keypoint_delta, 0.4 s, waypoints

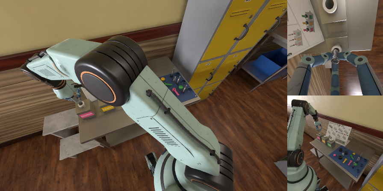R -365 513 317, -4 99 13, -30 11 -95, 14, tips 0 -15 146, 13 8 146, -13 7 146. Base. Head -21 57. Camera 703, 0 84 55, 100 0 0

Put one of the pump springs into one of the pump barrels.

R492510498495501488503498514t500517491i478488486m521487486 B500500500
